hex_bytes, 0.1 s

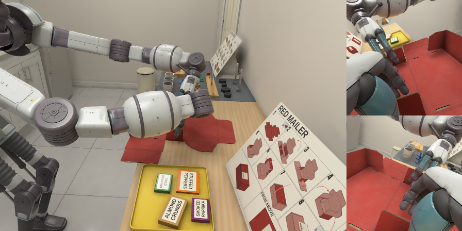R 33 545 923, -24 95 20, 6 -19 98, 50, tips 22 16 154, 30 87 154, 6 87 155. L 44 549 1112, -28 95 -13, 4 15 99, 45, tips 22 -22 153, 30 -87 155, 6 -87 155. Base. Camera 1460, 1 47 88, 100 -3 0

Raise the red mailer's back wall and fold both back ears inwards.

7EB7AE8108BE85682F9FE7FB80F8008008008008008008007F183180D78983A7DBA6D8047F07FC800800800800800800800800800
